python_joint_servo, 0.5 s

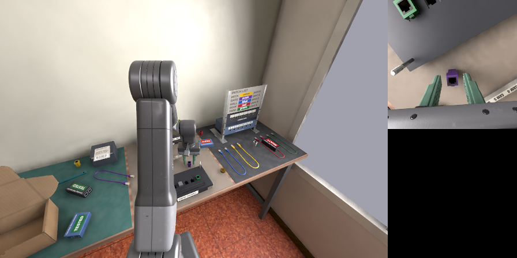R joints 24 41 93 0 46 0, 465 -251 34, 0 0 -100, 40 92 0, 37. Torso joints 458. Base. Camera -88 -37 665, 75 -33 -57, -40 -92 0
arm.servo_j([0.417, 0.717, 1.616, -0.002, 0.810, -0.003])
arm.gripper.move(0.037)
torso.move(0.458)
base.move(0.000, 0.000, 0.000)

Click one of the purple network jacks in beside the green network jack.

arm.servo_j([0.419, 0.689, 1.607, -0.001, 0.847, 0.073])
